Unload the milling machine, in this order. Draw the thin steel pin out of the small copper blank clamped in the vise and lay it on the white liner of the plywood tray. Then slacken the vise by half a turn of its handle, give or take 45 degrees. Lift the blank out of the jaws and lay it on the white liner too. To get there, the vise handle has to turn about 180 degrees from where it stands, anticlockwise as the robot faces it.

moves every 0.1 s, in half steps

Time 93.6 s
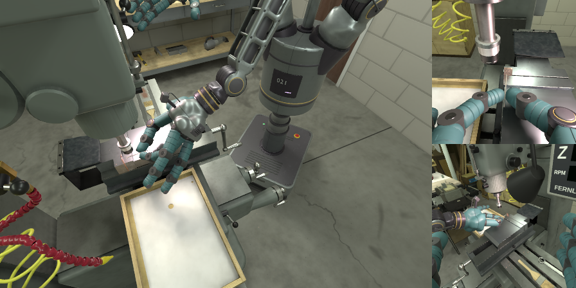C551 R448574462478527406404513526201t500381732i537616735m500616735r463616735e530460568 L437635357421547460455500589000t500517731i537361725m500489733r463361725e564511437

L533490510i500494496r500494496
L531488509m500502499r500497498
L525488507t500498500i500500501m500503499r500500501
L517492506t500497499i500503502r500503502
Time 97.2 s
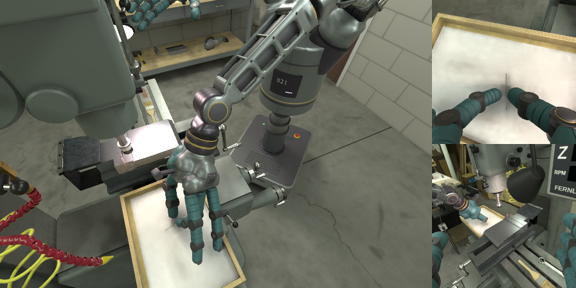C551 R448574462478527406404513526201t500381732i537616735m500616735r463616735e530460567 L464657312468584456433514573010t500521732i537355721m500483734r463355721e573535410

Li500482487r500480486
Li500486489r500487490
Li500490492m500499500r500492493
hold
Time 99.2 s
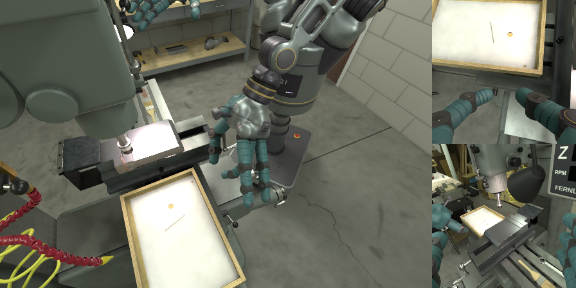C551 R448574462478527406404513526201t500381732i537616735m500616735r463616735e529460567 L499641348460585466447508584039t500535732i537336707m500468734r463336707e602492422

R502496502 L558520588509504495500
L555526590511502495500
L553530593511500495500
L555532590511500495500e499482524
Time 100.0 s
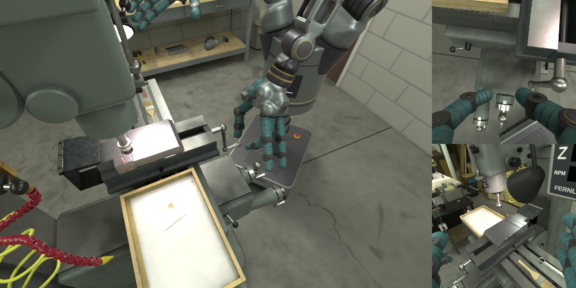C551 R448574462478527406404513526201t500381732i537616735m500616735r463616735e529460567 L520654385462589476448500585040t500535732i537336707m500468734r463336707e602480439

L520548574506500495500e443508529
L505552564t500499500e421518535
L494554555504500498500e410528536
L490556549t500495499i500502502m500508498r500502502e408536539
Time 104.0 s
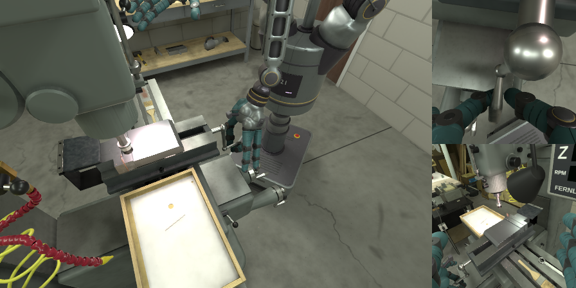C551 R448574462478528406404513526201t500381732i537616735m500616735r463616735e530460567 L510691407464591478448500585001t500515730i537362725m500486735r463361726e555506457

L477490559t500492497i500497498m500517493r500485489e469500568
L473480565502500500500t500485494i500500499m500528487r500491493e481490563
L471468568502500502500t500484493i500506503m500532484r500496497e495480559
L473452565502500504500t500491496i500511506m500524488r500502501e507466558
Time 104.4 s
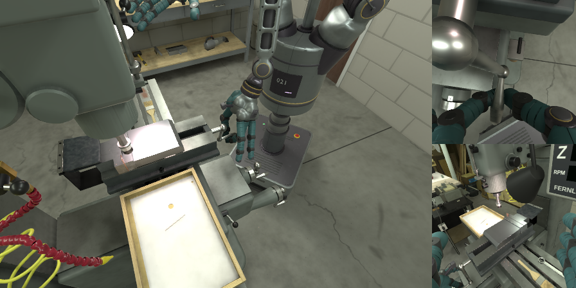C551 R447574462478528406404513526201t500381732i537616735m500616735r463616735e530460567 L504688420463591480448497585000t500509729i537363726m500488734r463358725e551505470

L475444561504502504500t500497499i500511506m500515493r500507504e523456540
L480436551506502501500t500495497i500511506m500518491r500502501e542448511
L485430542508500503500t500488494i500509504m500527485r500494496e561438485
L490416533508500503500i500505502e576436463
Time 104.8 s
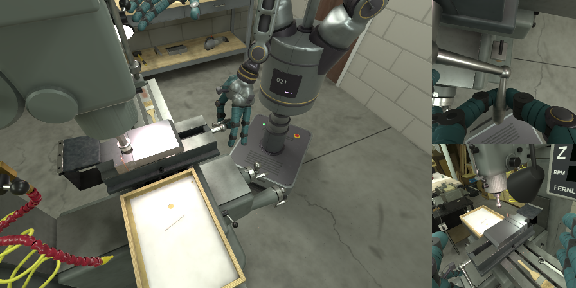C551 R448574462478527406404513526201t500381732i537616735m500616735r463616735e530460568 L499677431461591485448492585000t500511729i537376733m500490734r463367730e557495475

L495412525511500505500e588436444
L500412514511500505500t500486494i500499500m500526486r500492495e602442420
L504418504511502505500m500521489e613454399
L509424493511502505500m500522489e615466394
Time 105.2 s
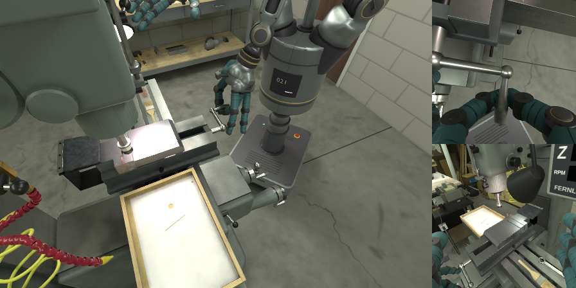C551 R448574462478527406404513526201t500381732i537616735m500616735r463616735e529460568 L498661435458590490448485584000t500511729i537376733m500495732r463363727e575482465

L511430489511502505500t500486494e611480393
L512438485511500505500e610496387
L514442478509502505500t500485494i500501500e610504389
L515448476508502503500e607514393
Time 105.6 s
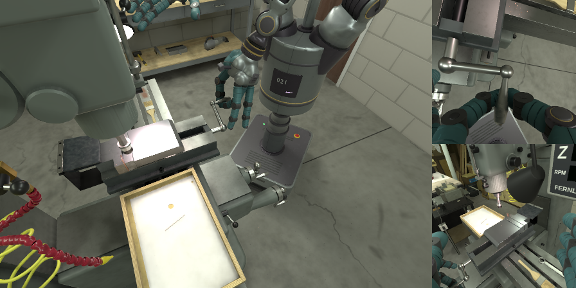C551 R448574462478527406404513526201t500381732i537616735m500616735r463616735e530460567 L499649432456590495448479583000t500512730i537376733m500495733r463362727e596477448

L515452474508502503500e601522398
L517456472509502505500t500484493m500523487e596530405
L518458468507502505500m500524487e591532413
L520458464507502505500e588534422
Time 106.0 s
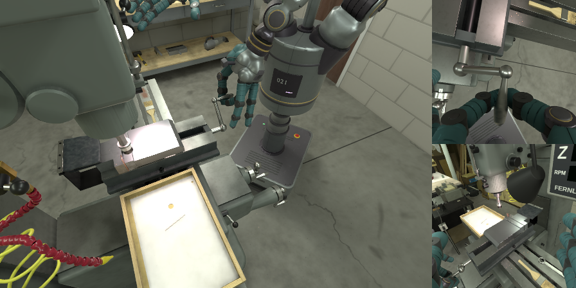C551 R448574462478527406404513526201t500381732i537616735m500616735r463616735e530460567 L501641427455589499449475583000t500511730i537376732m500494733r463362727e614480433

L524458459506500503500e586538428
L527458451506500503500e589538434
L527464451506500503500e574534445
L522474461e552530460
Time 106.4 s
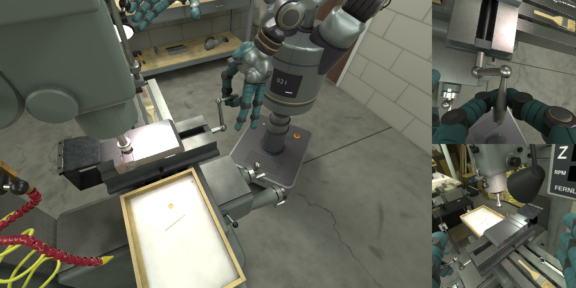C551 R448574462478527406404513526201t500381732i537616735m500616735r463616735e529460567 L505635418454589502449472581000t500511730i537376732m500493734r463362727e630484422

L514490478504500504500t500494498i500480490m500510495r500493495e529520475
L507496491t500503502i500478488m500497501r500482487
Lt500509502i500478487m500491501r500484489
Lt500514501i500479485m500487500
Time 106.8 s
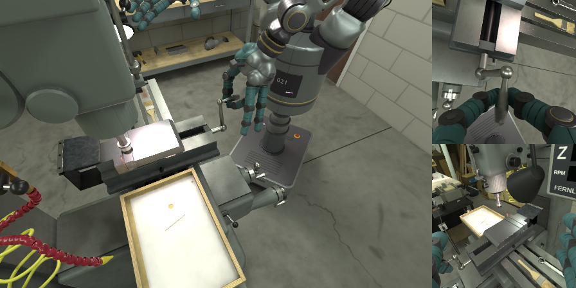C551 R448574462478527406404513526201t500381732i537616735m500616735r463616735e529460567 L506634416453588504450470581001t500516732i537353720m500487735r463348717e634486419

Lt500514500i500482487m500486500r500487489
Li500488490r500491492
Li500494495r500491492
hold
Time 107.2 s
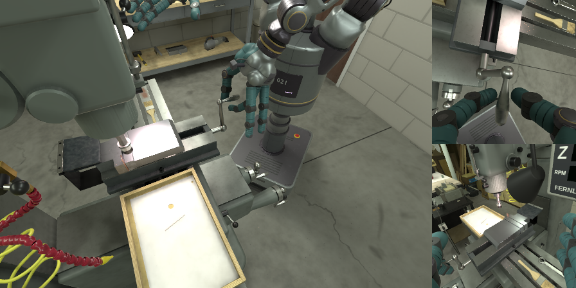C551 R448574462478527406404513526201t500381732i537616735m500616735r463616735e529460567 L506634416453588504450470581024t500528732i537336707m500475735r463338708e634487419

Lm500499500
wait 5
L502496502
hold
L502498502
L502498502
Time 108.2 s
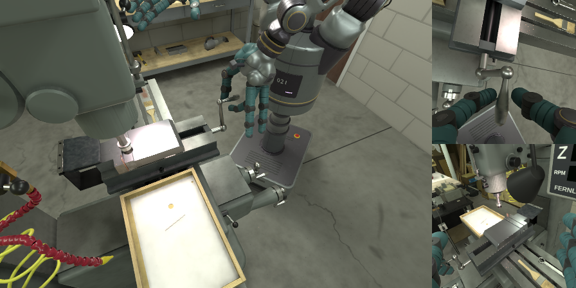C551 R448574462478527406404513526201t500381732i537616735m500616735r463616735e530460567 L506634416453588504450470581025t500528732i537336707m500474735r463336707e634487419

hold
L504494502t500503500m500497500
L508488501t500505500m500495500
L512480501498502500500t500505500
L518468500
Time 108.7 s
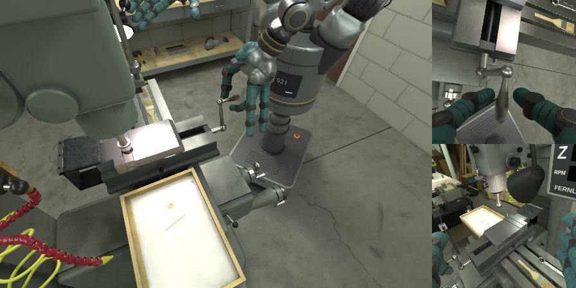C551 R448574462478527406404513526201t500381732i537616735m500616735r463616735e530460567 L507633416453588503450470581033t500532732i537336707m500470735r463336707e636486420

L522458498
L515452486496500502500
L501456476491500505500
L477464458483500510500
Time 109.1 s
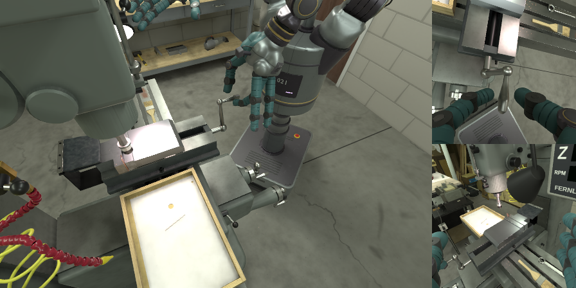C551 R448574462478527406404513526201t500381732i537616735m500616735r463616735e529460567 L509624413451587500451472583036t500533732i537336707m500470735r463336707e642482424

L460476448479500512500
L461484454481500510500
L472490467485498508500
L479492474487498508500
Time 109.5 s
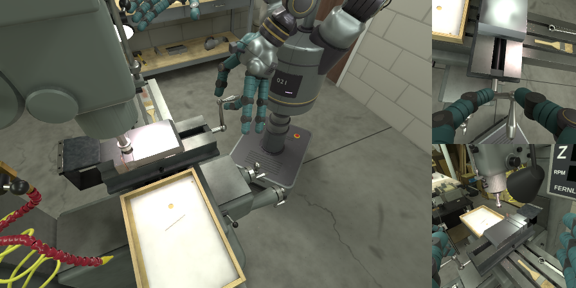C551 R448574462478528406404513527201t500381732i537616735m500616735r463616735e529460567 L500621404445583490453479586036t500533732i537336707m500470735r463336707e635479428

L481492476489498507500
L481492476489498507500
L479492474489498507500
L481494478489498505500
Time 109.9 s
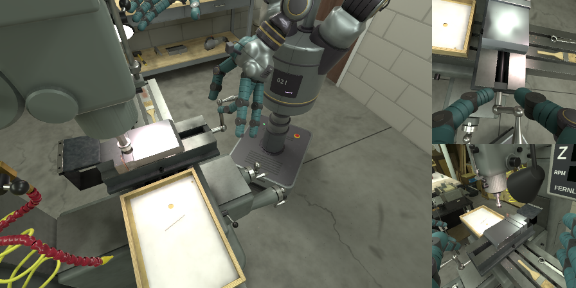C551 R448574462478528407404513527201t500381732i537616735m500616735r463616735e530460567 L495620399441579484454483587036t500533732i537336707m500470735r463336707e627476434

L486492481490498503500
L488490483490498503500
L488490481490498503500e422480571
L486492481491496505500e427488563
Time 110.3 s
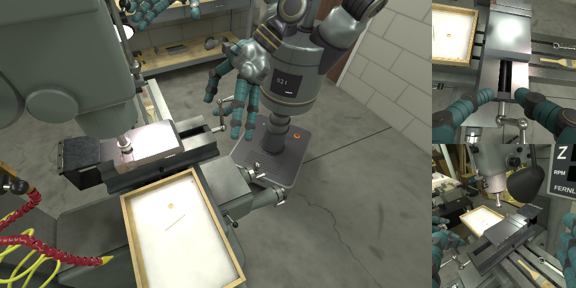C551 R448574462478527406404513527201t500381732i537616735m500616735r463616735e530460567 L491620395438576480455486588036t500533732i537336707m500470735r463336707e615472445

L484490480491496505500e437494551
L488494479490498503500e441498545
L486494483490498503500e446502536
L475496475489498505500e426508543
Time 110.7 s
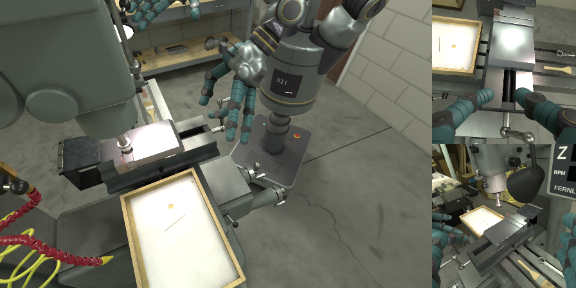C551 R448574462478527406404513527201t500381732i537616735m500616735r463616735e530460567 L487619391436573475454490588036t500533732i537336707m500469735r463336707e605472453

L457496457481498510500e392522557
L439498443476498515500e372538559
L431504439476498517500
L427512442478498521500
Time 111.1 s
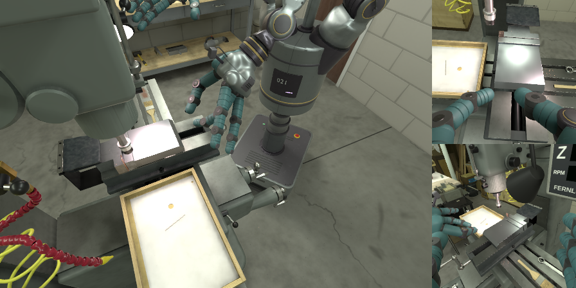C551 R448574462477528407405513527201t500381732i537616735m500616735r463616735e530460567 L475619380429562467455497590036t500533732i537336707m500470735r463336707e585478461

L426522448482498522500
L426528452486498522500
L424530454488498521500
L424532454488498521500
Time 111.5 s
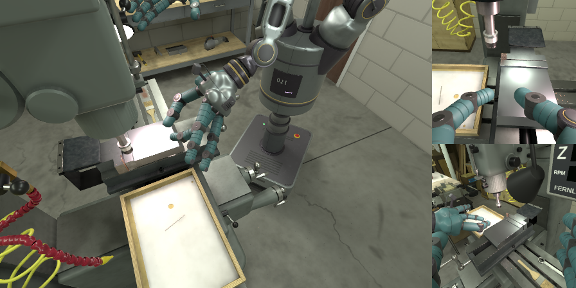C551 R448574462477528407404513527201t500381732i537616735m500616735r463616735e530460568 L457624369421548462456499590036t500533732i537336707m500469735r463336707e564494460

L423532456486498522500
L425532458488498521500
L433530461490500519500e444596468
L446524468492500517500e467580457
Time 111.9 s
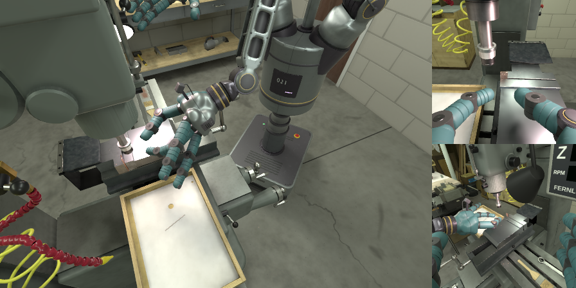C551 R448574462477528407405513527201t500381732i537616735m500616735r463616735e530460568 L440630360415535460457500590036t500533732i537336707m500470735r463336707e551513455

L465516476493498513500e480560466
L483510488497498508500
L496504496
L502500500
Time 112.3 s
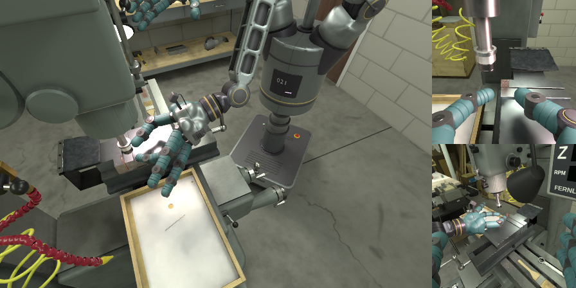C551 R448574462478528406404513527201t500381732i537616735m500616735r463616735e530460568 L434632356413528459457500590036t500533732i537336707m500469735r463336707e548520451

hold
hold
hold
L504498502
L504496500
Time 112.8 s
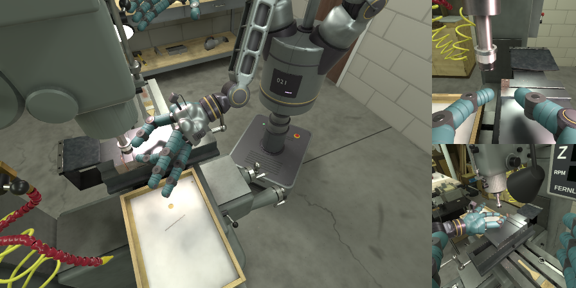C551 R448574462478527406404513526201t500381732i537616735m500616735r463616735e530460568 L434633356413528459457500590036t500533732i537336707m500469735r463336707e548521451

L504496500
hold
hold
L500496500t500499500m500502500
L494498499t500499500
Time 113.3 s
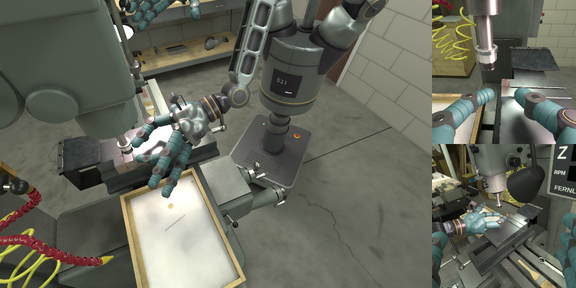C551 R448574462478527406404513526201t500381732i537616735m500616735r463616735e530460568 L434633356413528459457500590035t500533732i537336707m500470735r463336707e548521450

L487500493t500496499i500502501m500508498r500503502
L481502490t500498500i500500499m500503500r500500499
L477504489t500498500i500499499m500504499r500499500
L473502489498500502500t500494498i500505505m500509497r500505504
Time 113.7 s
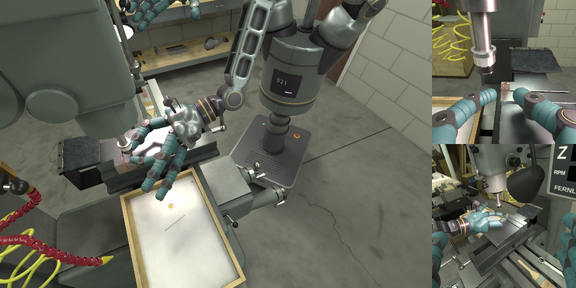C551 R448574462478528406404513527201t500381732i537616735m500616735r463616735e530460568 L429634354413528459457500590028t500531731i537337707m500475734r463337707e547524449

L475502489t500501500i500499500m500501500r500499500
L479502490t500497499i500503503m500504499r500502502
L483498490t500501501i500497497m500494502r500497497
L487498493t500500501
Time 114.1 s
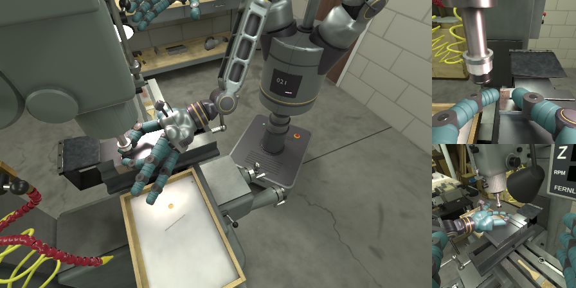C551 R448574462478528406404513527201t500381732i537616735m500616735r463616735e530460568 L423635352413527459457500590022t500529731i537339710m500479733r463339709e545529448

L494500497
L496496498i500496496
hold
hold
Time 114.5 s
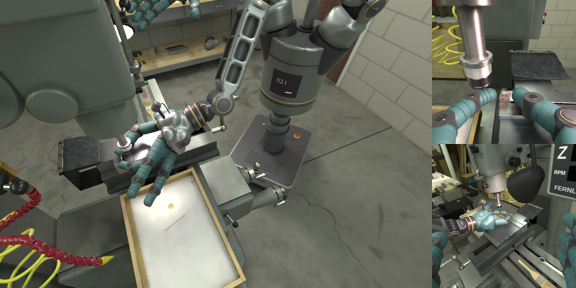C551 R448574462478527406404513526201t500381732i537616735m500616735r463616735e530460568 L421635351413527459457500590027t500529732i537339710m500474734r463336706e545530447

Li500495495
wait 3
Lt500496500i500496497m500505500
hold
Lt500496500m500505500
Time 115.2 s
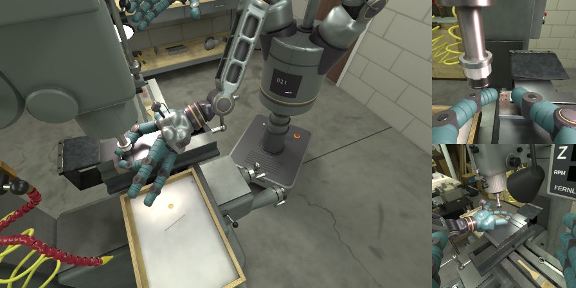C551 R448574462478527406404513526201t500381732i537616735m500616735r463616735e530460568 L421635351413527459457500590021t500527732i537337708m500477734r463336706e545530448

Lt500496500m500505500
Lt500496500m500505500
Lt500501500m500501500
Lt500498499i500503503m500504498r500503503
